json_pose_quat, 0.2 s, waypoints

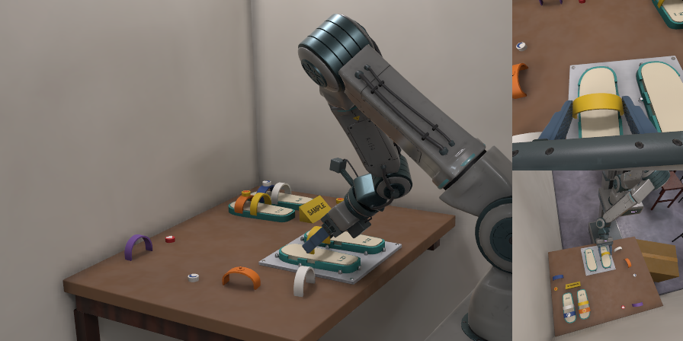R 534 -234 57, 72 -1 -70, -1 -100 0, 66. Base. Camera -275 1163 665, 54 -79 -27, -83 -55 -5
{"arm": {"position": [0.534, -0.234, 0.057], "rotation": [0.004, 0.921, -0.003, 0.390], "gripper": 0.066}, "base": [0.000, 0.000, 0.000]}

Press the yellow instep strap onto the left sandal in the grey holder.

{"arm": {"position": [0.534, -0.234, 0.045], "gripper": 0.056}}
